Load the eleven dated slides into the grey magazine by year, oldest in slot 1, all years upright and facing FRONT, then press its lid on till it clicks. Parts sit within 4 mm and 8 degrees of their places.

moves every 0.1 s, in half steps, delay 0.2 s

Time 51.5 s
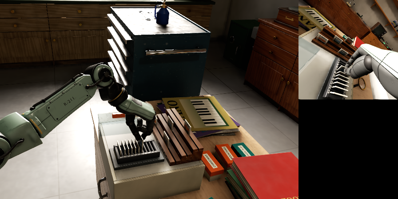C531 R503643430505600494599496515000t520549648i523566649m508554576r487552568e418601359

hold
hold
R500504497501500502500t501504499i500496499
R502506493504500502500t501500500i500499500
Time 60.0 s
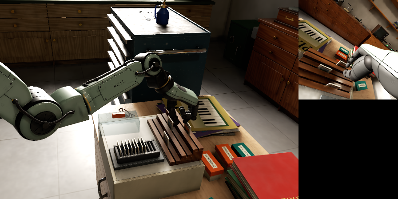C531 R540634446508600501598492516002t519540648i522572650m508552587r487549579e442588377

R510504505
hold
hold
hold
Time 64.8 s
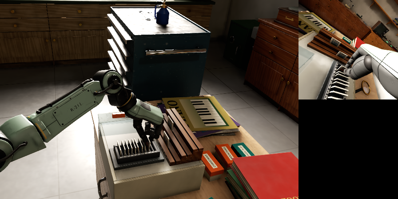C531 R510644431505600500599495515000t520546648i522566650m508554576r487551568e420601359

R503484503i499503499
R517482522i499503500m500500502r500499502
R532484546502500499500i499503501m500497505r500499506
R546486566500500497500t500499501m500499509r500498508
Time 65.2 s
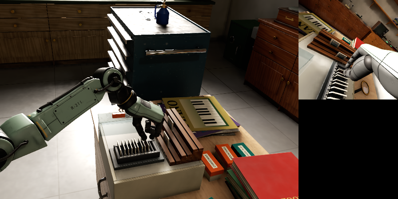C531 R510642431505600500599495515000t519542648i522569649m508554576r487551568e420601359

R557488578502500496500i500502501m500500505r500499507
R560490581i500501500m500500503r500499505
R558490579502498496500t500499500m500500503r500500503
R552492569m500501504r500500502
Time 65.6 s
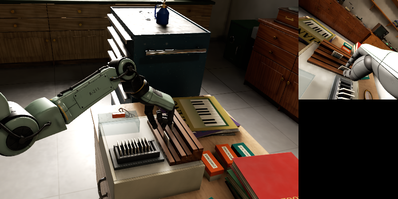C531 R521639446507600501599493515003t519541649i521572650m508552584r487549577e430595371

R539496554503500497500m500500503
R521502530m500500503
R508504509
hold
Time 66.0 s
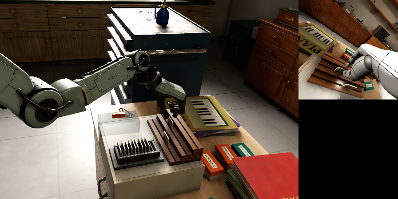C531 R531638460508600502598492516003t519540649i521572650m508552588r487549579e440585384

hold
R499502498
hold
hold
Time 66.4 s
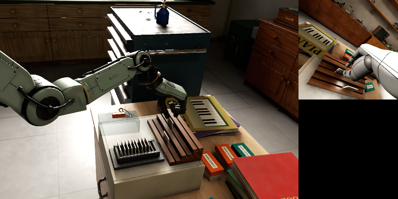C531 R532639461509600502598491516003t519540649i521572650m508552589r487549579e441585385

hold
R499516498t500504500i500497500
R500530500t500505500i500496500
R500526500t500505500i500496500
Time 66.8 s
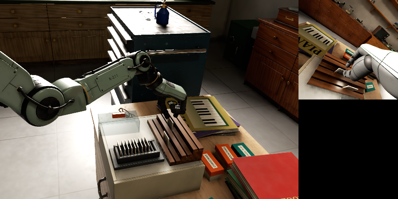C531 R531639461509600502598491516003t519540649i521572650m508552589r487549579e441585385

R500510500t500505500i500496500
Rt500505500i500496500
R500500500t500505500i500495500
Rt500501500i500498500
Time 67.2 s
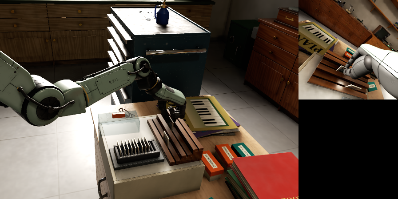C531 R531644460509600502598491516000t519546649i522567650m508552589r487549579e441585385

R500498500t501504498i501495498m500500499r500500499
R500486500t501508496i501492496m500500496r500500496
R497470497t501510496i502491496
R484460479497500500500m500500496r500500496
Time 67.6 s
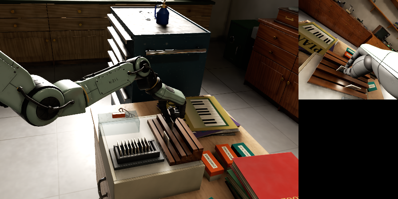C531 R531643460509600502598491516000t519547649i522565650m508552589r487549579e441585385

R472462458493500501500m500500496r500500497
R460470442490500501500m500500496r500500497
R452480430487502501500m500500496r500501497
R449496426486502502500
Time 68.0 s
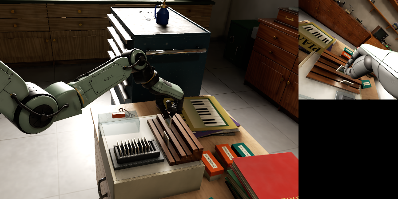C531 R527635454509600499598491516000t520548648i523565650m508552583r487549574e438588382

R450512427487502503500m500500496r500501497
R456524435487502503500
R465530448489500502500m500501497r500501497
R481522472
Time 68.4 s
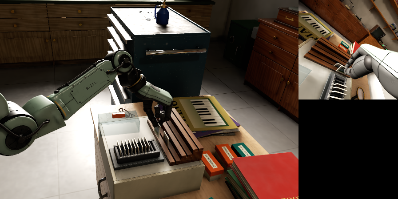C531 R516635438508599490599494515000t520548648i523565650m508553578r487550570e429595371

R495512491
R500504500
hold
hold
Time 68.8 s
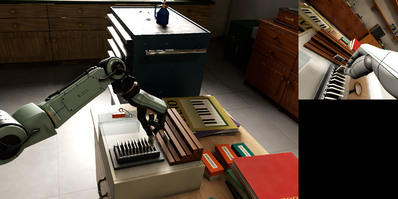C531 R513639433507599487599495516000t520548648i523565650m508554576r487551568e424598366

hold
R498508501
R494514502499500498500
R494514502
R498510501506500500500
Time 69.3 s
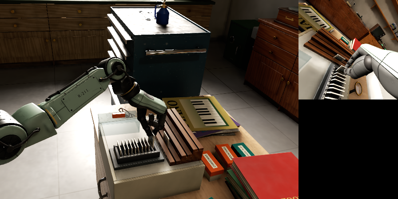C531 R512640433507599487599495516000t520548648i523565650m508554576r487551568e424598366

R500510494514502504500
R504510486518502506500
R504506489514500504500
hold
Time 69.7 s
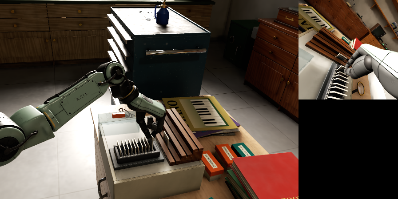C531 R512643433507599491599495515000t520548648i523565650m508554576r487551568e423599365

hold
hold
R502502499503500500500t502507498i501494498r500501500
R502504496504500502500t500502499i500498499
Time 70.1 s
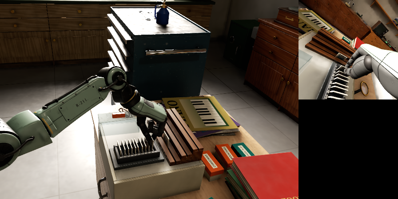C531 R512644432505600497599496515000t520548648i523565650m508554576r487551568e422599362

R500504494t500499500i500501500r500499500
Rr500499500
Rt500499500i500501500
R500498500
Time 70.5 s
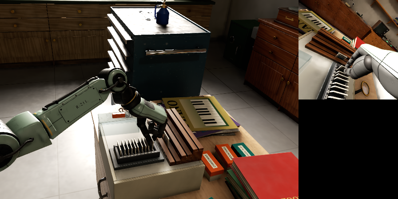C531 R512644431504600499599496515000t520547648i522566650m508554576r487551568e422600361

R500490500t500496500i500503500
R503484503t500495500i500504500
R516484512502500499500i499503500m500500502r500500502
R531486523503500497500t500497500i499502500m500499506r500499506
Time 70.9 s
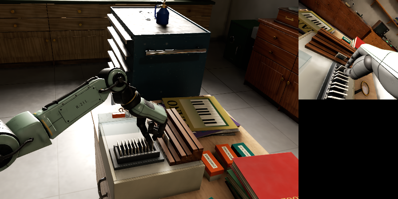C531 R512643431504600499599496515000t519546648i522568650m508554576r487551568e422600361

R544496533503500495500m500499505r500499506
R551504538503498495500i499501500m500499508r500499507
R549510535503498495500m500500506r500499506
R538512528t500499501m500500506
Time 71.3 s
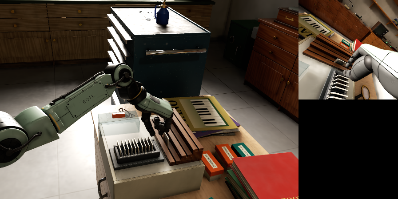C531 R519641436506600500599494515002t519541648i522571650m508553581r487550573e427597366

R519510515503498497500
R505506503m500500502r500500501
R499506498
hold
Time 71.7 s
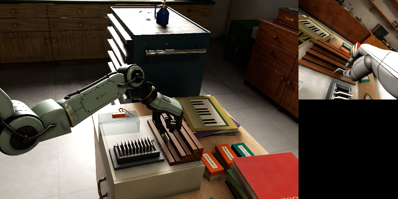C531 R527643442508600502598491516003t519540649i521572650m508552588r487549579e433594371

hold
hold
R500516500t500502500
R500530500t500505500i500497501
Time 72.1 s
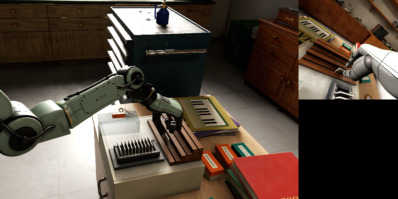C531 R527644442509600502598491516003t519540649i521572650m508552589r487549579e432594370

R500524500t500506500i500496501
R500510500t500506500i501495500
R500504500t500506500i501493500
Rt500502499i500496499
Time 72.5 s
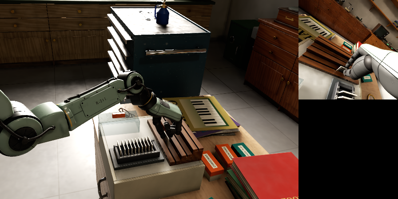C531 R527648442509600502598491516000t519544649i521570651m508552589r487549579e432595370

Rt501505498i501493498m500500499r500500499
R500498500t501508496i502490496m500500496r500500496
R500484500t501510496i502490496
R499468498499502498500t501510497m500500496r500500496
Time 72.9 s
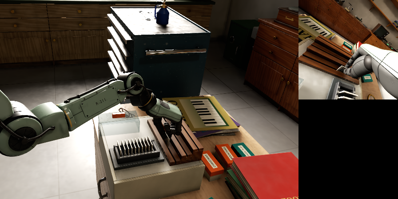C531 R527649442509600502598491516000t519547649i522566651m508552589r487549579e432595370

R488460492494502500500m500500496r500500497
R474462483489500502500m500500496r500500497
R465468475486500502500m500500496r500501497
R461476473484502503500
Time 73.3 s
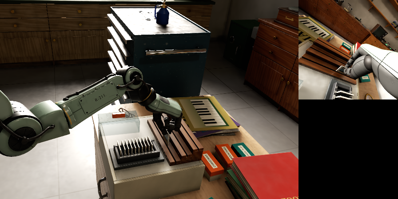C531 R526643441509600501598491515000t520548648i522565650m508552584r487549574e431595370

R464490473484502503500m500500496r500501497
R470502478487502503500
R484508488m500501497r500501497
R495508497
